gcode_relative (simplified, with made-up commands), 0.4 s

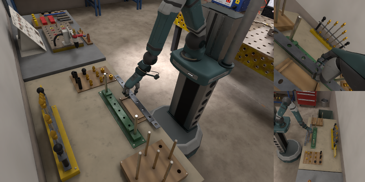R 486 -5 129, 0 -1 -100, 100 -4 0, 24, tips 15 25 125, 24 64 125, 6 64 125. Base. Camera 881 586 837, -43 -59 -69, -83 55 5

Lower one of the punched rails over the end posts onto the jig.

G91 G1 X38.7 Y-1.6 Z72.1 A0.0 B0.0 C0.0 S9.1
